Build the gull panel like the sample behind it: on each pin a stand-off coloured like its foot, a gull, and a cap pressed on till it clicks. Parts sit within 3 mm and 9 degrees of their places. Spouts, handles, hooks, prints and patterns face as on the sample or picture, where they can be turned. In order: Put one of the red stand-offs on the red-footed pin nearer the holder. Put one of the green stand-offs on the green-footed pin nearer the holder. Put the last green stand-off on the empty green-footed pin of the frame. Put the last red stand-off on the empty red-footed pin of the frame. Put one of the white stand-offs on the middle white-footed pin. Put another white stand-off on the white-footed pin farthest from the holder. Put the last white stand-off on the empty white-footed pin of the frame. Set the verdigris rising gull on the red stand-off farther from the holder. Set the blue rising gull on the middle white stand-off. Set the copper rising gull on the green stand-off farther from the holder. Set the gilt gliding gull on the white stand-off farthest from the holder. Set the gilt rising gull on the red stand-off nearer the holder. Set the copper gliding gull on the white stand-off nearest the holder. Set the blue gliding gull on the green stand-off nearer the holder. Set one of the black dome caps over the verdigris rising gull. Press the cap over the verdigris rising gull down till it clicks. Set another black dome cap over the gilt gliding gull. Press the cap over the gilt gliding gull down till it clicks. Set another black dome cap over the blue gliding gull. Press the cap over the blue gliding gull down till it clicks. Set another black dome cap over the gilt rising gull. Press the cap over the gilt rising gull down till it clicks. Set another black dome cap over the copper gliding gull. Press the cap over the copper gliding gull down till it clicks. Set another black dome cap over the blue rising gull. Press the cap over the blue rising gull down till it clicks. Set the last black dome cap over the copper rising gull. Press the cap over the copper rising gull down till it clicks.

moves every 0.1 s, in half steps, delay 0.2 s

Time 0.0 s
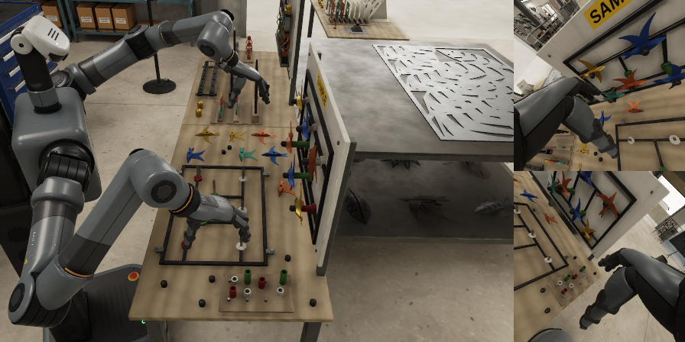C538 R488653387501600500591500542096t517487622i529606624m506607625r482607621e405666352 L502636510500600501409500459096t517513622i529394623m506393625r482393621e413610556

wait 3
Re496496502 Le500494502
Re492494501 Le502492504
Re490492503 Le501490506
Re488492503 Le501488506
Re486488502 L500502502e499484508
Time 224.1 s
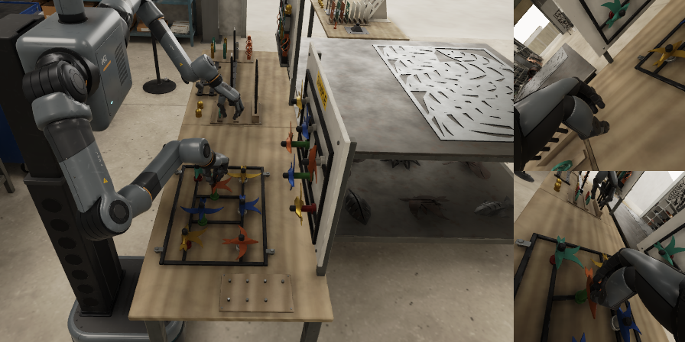C538 R475705497501600504549496587016t516528623i525563625m506559625r487542557e427648393 L483693587501600501401501516026t516474624i525432625m506432624r487460566e394588615

R500498500i500501500r500498506
R500486500t500502500r500498506
R500474500t500503500i500497500m500497500r500500506
R498476500500500498500t500505500i499495500m500495500
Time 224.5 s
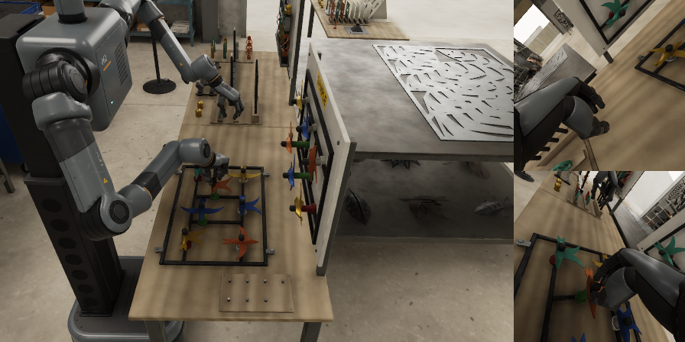C538 R475704497501600504549496587021t517528623i525565625m506565625r487540562e427648393 L483693587501600501401501516026t516474624i525432625m506432624r487460566e394588615

R498486500500500496500t500505500i499494500m500495500
R498496500t500504500i499494500m500495500r500500501
R498500500500500498500t500504500i499494500m500495500
R500506500t500504500i499494500m500495500
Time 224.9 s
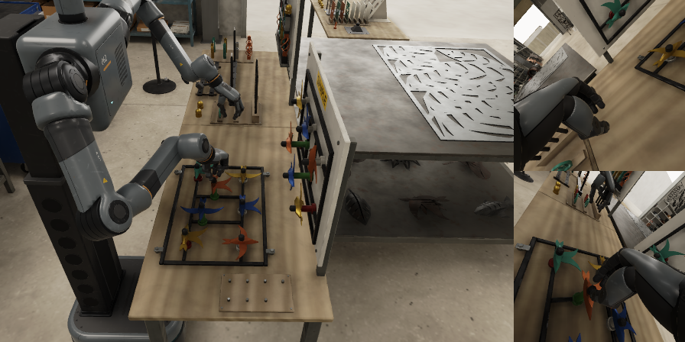C538 R475700497503600504549495587011t517532623i525560625m506560625r487541567e427647392 L483693587501600501401501516026t516474624i525432625m506432624r487460566e394588615

R500510500t500504500i499494500m500495500
R500514500t500504500m500495500
R500520500t500504500
R500522500t500505500
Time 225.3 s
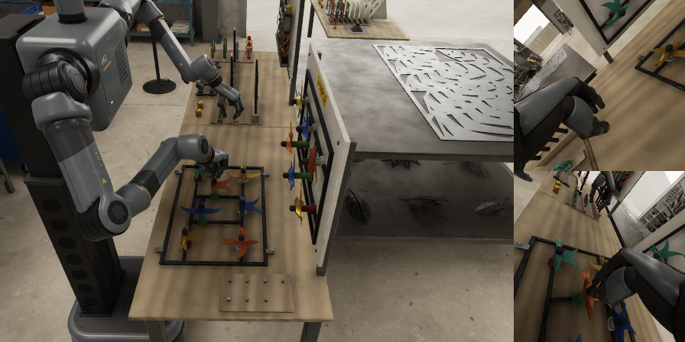C538 R475702497503600504549495587000t517536624i524553625m506553625r487540567e426648392 L483693587501600501401501516026t516474624i525432625m506432624r487460566e394588615

R500528498t500506500
Rt501504499i500498499m500497499
Rt501506498i500497499r500500499
R500514500t501503498i500500499m500500499
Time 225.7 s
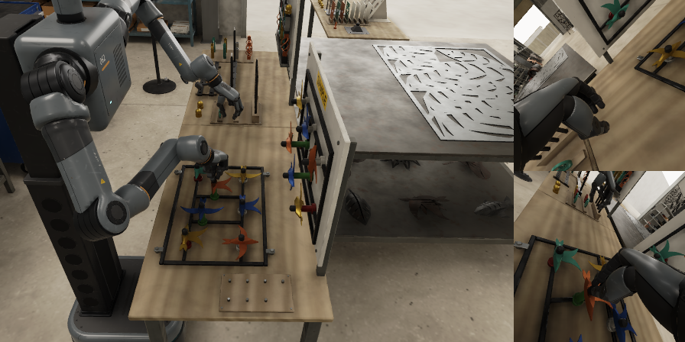C538 R475702497504600505549494587000t516537624i524552625m506553625r487540567e426648393 L482692587501600501401501516026t516474624i525432625m506432624r487460566e394588615

R498500500t501497499i501510501m500507499
R500496500t501493500i501507499m500511500r500500501
R500494500t501492500i501511500m500510500r500500501
Rt500492500i501506499
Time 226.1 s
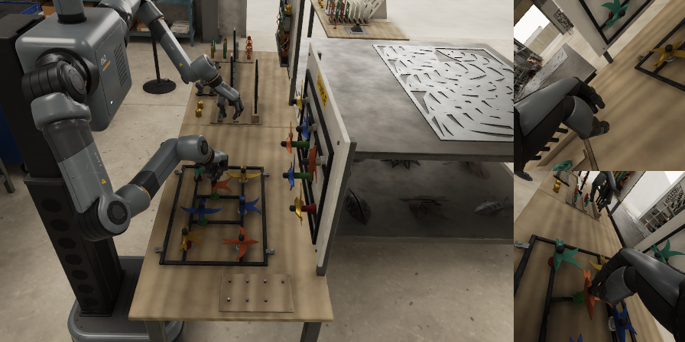C538 R475702497503600504549495587003t516536623i524556625m506556624r487540566e426648392 L483693587501600501401501516026t516474624i525432625m506432624r487460566e394588615

R498502500t500497500
R500514500i500501500
R502522500t500504500i500498500m500497500
R502518498t500506500i500496500m500495500
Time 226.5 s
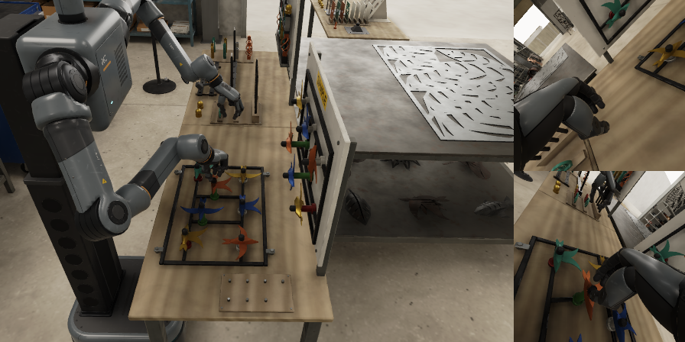C538 R475702497503600504549495587019t517529623i525564624m506564625r487540567e426648393 L483693587501600501401501516026t516474624i525432625m506432624r487460566e394588615

R500510498t500503500i500496500m500495500
Rt500499500i500496500m500495500
Rt500499500i500501500m500495500
Rm500495500
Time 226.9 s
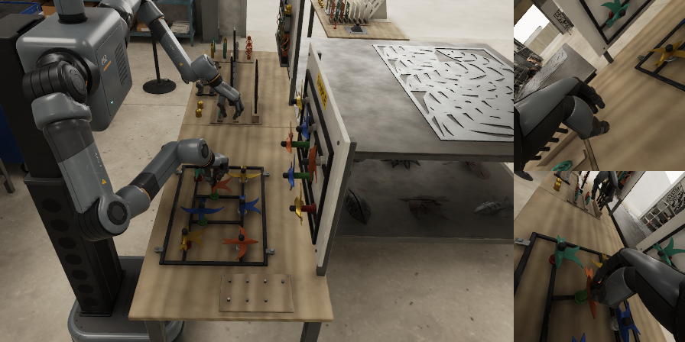C538 R475705497503600504549495587013t517530624i525561625m506558625r487540567e426649393 L483693587501600501401501516026t516474624i525432625m506432624r487460566e394588615

R500502498t500504499i500498499m500500499
Rt501509498i500496499m500499498r500500498
Rt501512497i499494499m500497498r500500497
R500500500m500496498
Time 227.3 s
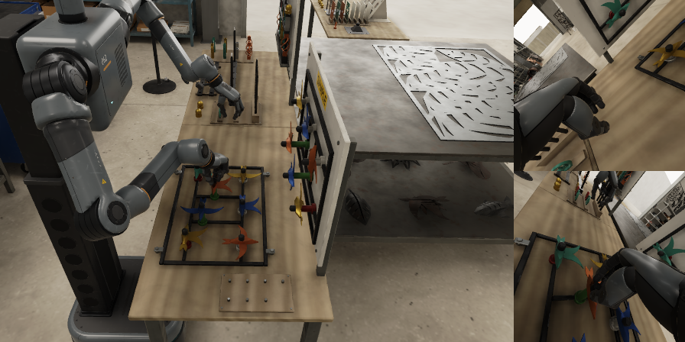C538 R475705497503600504549495587011t517531623i525561624m506557624r487540567e426649393 L483693587501600501401501516026t516474624i525432625m506432624r487460566e394588615

R500498500r500500497
Ri499494498m500496498r500500497
hold
Rr500500497
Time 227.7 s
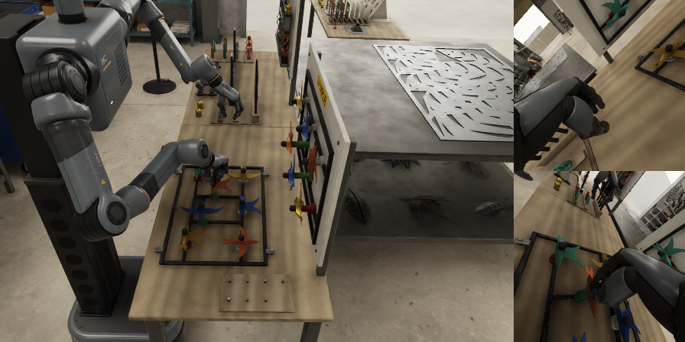C538 R475705497503600504549495587010t517532623i525561625m506556624r487540563e426648393 L483693587501600501401501516026t516474624i525432625m506432624r487460566e394588615

hold
Rt501507498i500495499m500497499
R500500500t500502500i500498500m500499500r500500501
R500502500t500499500i500501500m500501500
Rt500499500i500501500m500502500
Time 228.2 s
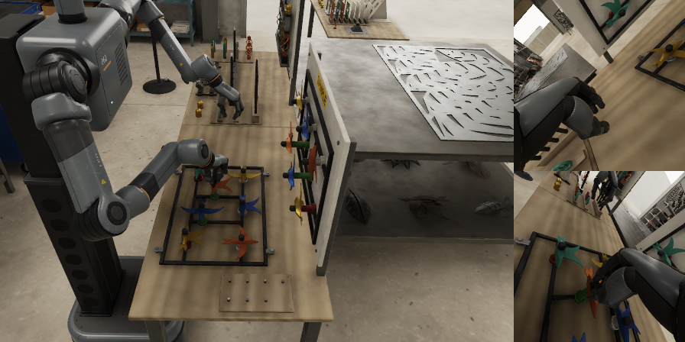C538 R475705497503600504549495587010t517532623i525561625m506556624r487540560e426648393 L483693587501600501401501516026t516474624i525432625m506432624r487460566e394588615

Rt500498500i500502500m500502500r500500501
R500502500t500498500i500503500m500503500
R500500500t500494500i501506500m500508500r500500501
R500484500t500492500m500509500r500500503
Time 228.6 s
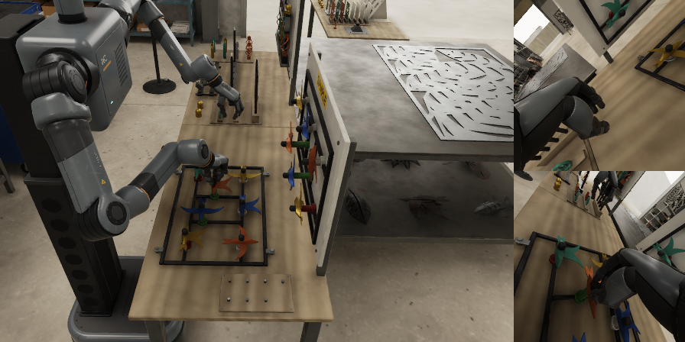C538 R475705497503600504549495587014t517530624i525563625m506559624r487540561e426649393 L483693587501600501401501516026t516474624i525432625m506432624r487460566e394588615

R501468494t500492500r500500504
R504462466500506500500t500498500
R507464434500514500500t500502500r500500502
R508468408498520502500m500501500
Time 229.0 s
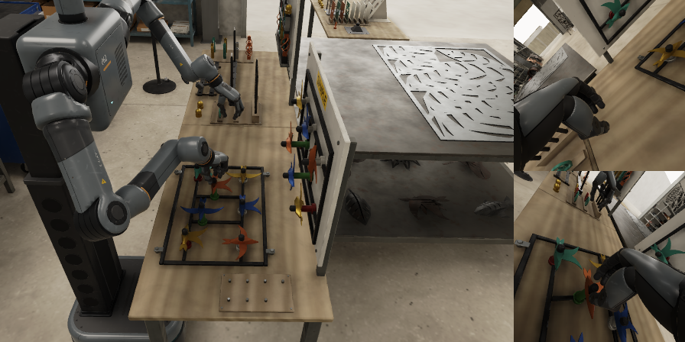C538 R475700494503600504551495586029t516522624i525568625m506567624r487540565e425646390 L483693588501600500401501516026t516474624i525432625m506432624r487460566e394588615

R509472394498522502500t500499500i500503500m500503500r500500501
R512478391500522502500t500493500i501508500m500509500
R512482391498522502500t500487500i501513500m500513500e455434435
R512488389498524502500t500486500i501514500m500514500e454430443
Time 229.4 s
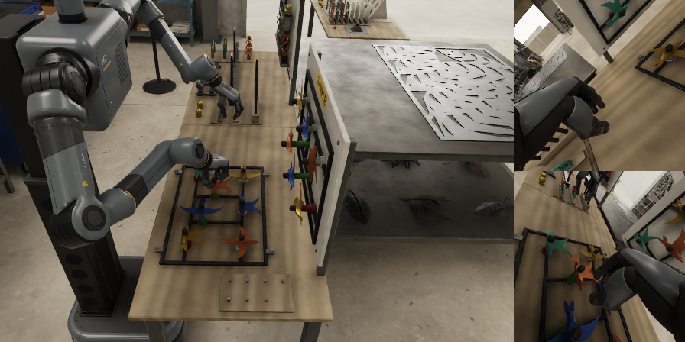C538 R477694476503600503562496578029t517524624i526570625m506569624r487540566e416636376 L483693587501600501401501516026t516474624i525432625m506432624r487460566e394588615

R512494389498524500500e453428451
R512498389498524500500
R512498389498524502500
R512500387500524502500
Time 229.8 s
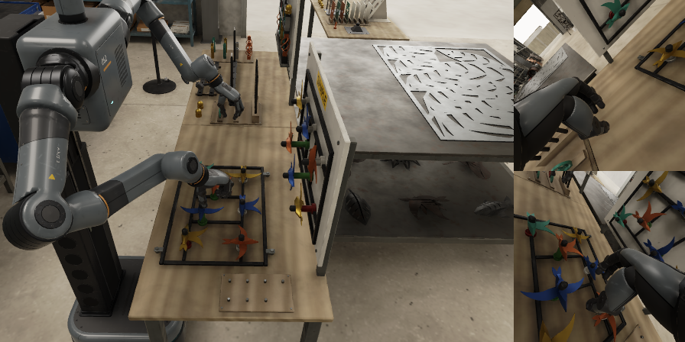C538 R479691452503600502575497566058t516510624i527584625m506584624r487540566e406621365 L483693587501600500401501516026t516474624i525432625m506432624r487460566e394588615

R512500387500524502500
R512500389498524502500
R512500389498524500500
R512502387498524500500
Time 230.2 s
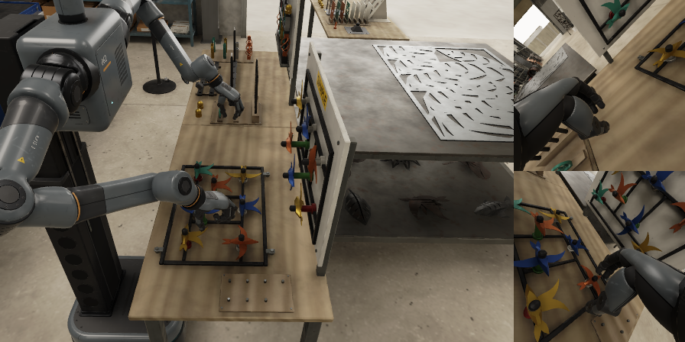C538 R482691427502600502585498552059t516509624i527585625m506585624r487540566e398605360 L483693587501600501401501516026t516474624i525432625m506432624r487460566e394588615

R510504386498524502500
R512508387498524502500
R512510391500522502500
R512510393500522502500
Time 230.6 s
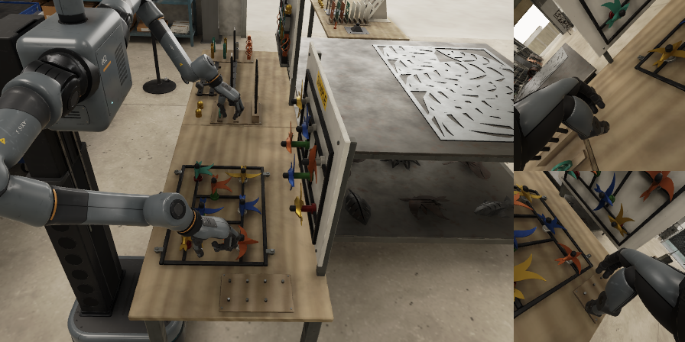C538 R484691403501600500593499536059t516509624i527585625m506585624r487540566e395594359 L483693587501600501401501516026t516474624i525432625m506432624r487460566e394588615

R510510403498520500500
R506508428498516500500
R505504456500510500500
R502502480
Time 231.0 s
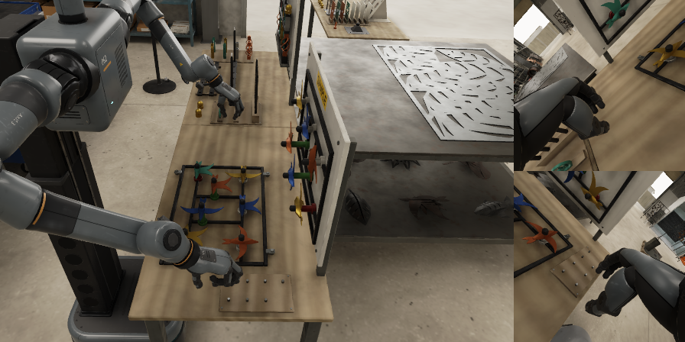C538 R487693382500600500598500522059t516509624i527585625m506585624r487540566e394591359 L483693587501600501401501516026t516474624i525432625m506432624r487460566e394588615

hold
hold
hold
hold
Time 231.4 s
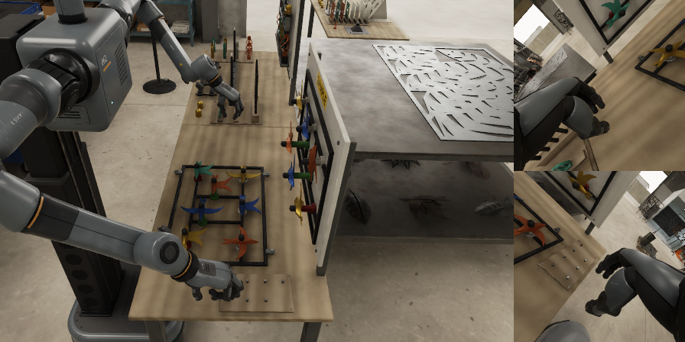C538 R487694378500600500598500519059t516509624i527585625m506585624r487540566e394591359 L483693587501600501401501516026t516474624i525432625m506432624r487460566e394588615

hold
hold
hold
hold
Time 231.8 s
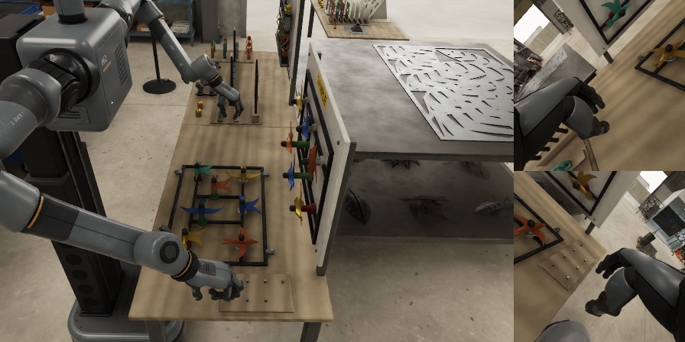C538 R487694378500600500598500519059t516509624i527585625m506585624r487540566e394591359 L483693587501600501401501516026t516474624i525432625m506432624r487460566e394588615

hold
hold
hold
hold
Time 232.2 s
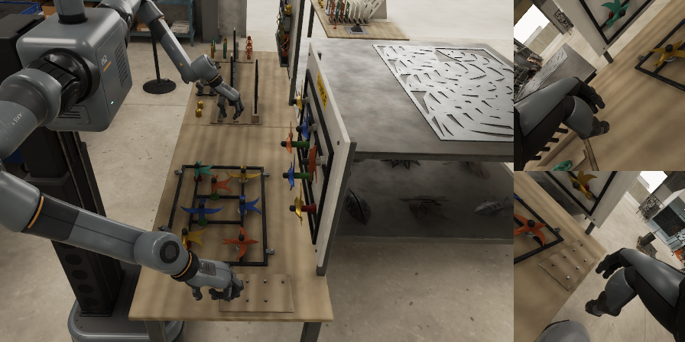C538 R487694378500600500598500519059t516509624i527585625m506585624r487540566e394591359 L483693587501600501401501516026t516474624i525432625m506432624r487460566e394588615

done
